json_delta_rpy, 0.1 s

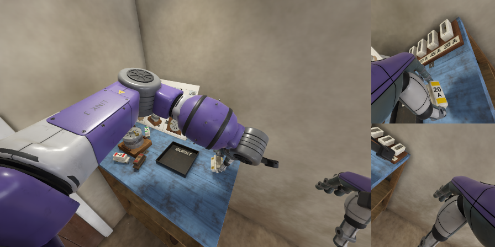R 434 -162 983, 0 0 -100, 100 0 0, 96, tips 15 -12 123, 21 106 124, 4 106 125, -13 107 122. L 515 95 889, -8 20 -98, -93 -37 -1, 33, tips 16 -13 125, 14 -77 125, 6 -45 63, -10 -43 56. Base. Head 31 35. Camera 175 46 1287, 70 43 -57, 52 -85 0

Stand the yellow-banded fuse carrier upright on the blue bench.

{"left": {"position": {"x": 1.5, "y": 0.4, "z": 1.4}, "rotation": {"roll": -3.8, "pitch": -1.7, "yaw": 0.3}, "grip": 0.19}}
